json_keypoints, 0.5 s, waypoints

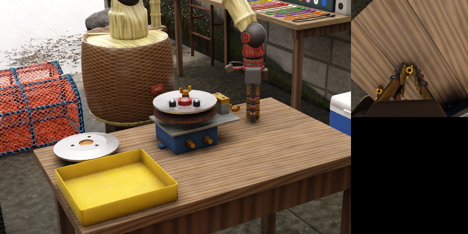R 684 39 26, 0 0 -100, 66 -75 0, 18. Base. Camera 1846 -1271 727, -71 59 -37, 65 76 -4
{"arm": {"points": [683.4, 38.7, 146.4, 671.2, 53.5, 26.4, 696.7, 24.6, 26.4]}, "base": [0.0, 0.0, 0.000]}

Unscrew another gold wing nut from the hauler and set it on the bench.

{"arm": {"points": [683.7, 38.0, 143.0, 666.2, 58.9, 23.0, 702.1, 17.7, 23.0]}}
